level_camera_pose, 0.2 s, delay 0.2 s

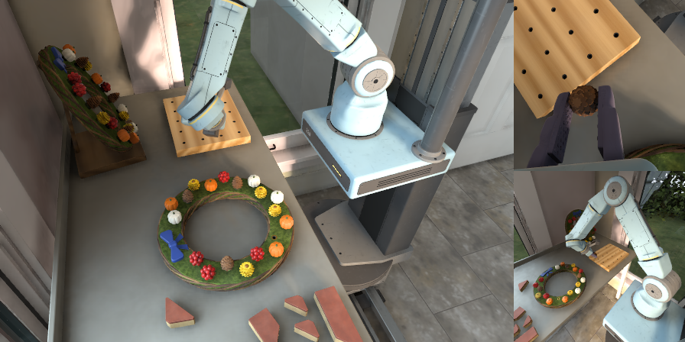R -96 601 803, 11 74 67, 99 0 -17, 26. Base. Camera 724, 0 69 72, 100 0 0
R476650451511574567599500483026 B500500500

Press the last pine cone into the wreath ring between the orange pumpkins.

R489650425512574567598500482000
